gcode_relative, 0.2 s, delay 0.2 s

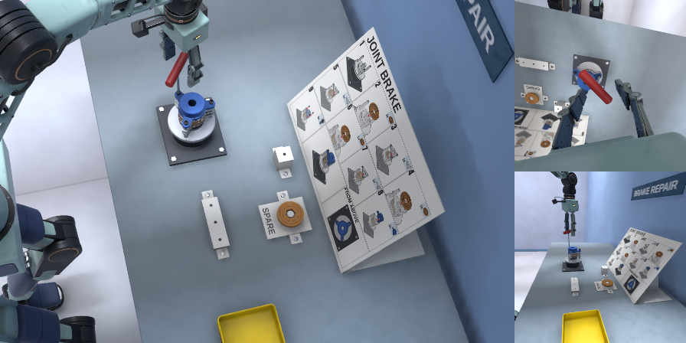R 472 214 1039, 1 1 -100, -42 91 1, 68. Base. Camera 278 -641 2384, 19 39 -90, 96 -25 9

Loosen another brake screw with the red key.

G91 G1 X0.0 Y0.0 Z0.0 A0.1 B0.0 C0.1 S68.0
